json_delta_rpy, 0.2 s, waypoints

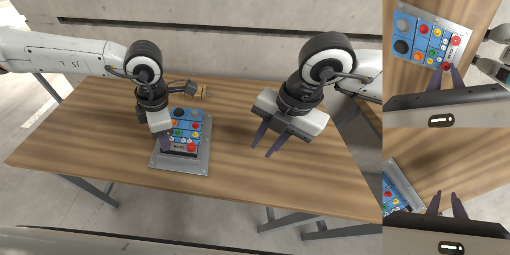R 390 -170 113, 0 0 -100, -61 -79 0, 32. L 398 115 86, 0 0 -100, -91 -41 0, 26. Base. Head 5 52. Camera 145 8 491, 62 6 -78, 10 -100 0

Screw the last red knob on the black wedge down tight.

{"right": {"position": {"x": -0.1, "y": -0.2, "z": -0.2}}, "left": {"position": {"x": 1.0, "y": 0.1, "z": 1.0}, "rotation": {"roll": 0.0, "pitch": 0.0, "yaw": -17.5}, "grip": 0.32}, "base": {"forward": 0.1, "left": 0.1, "turn_left": 0.0}}
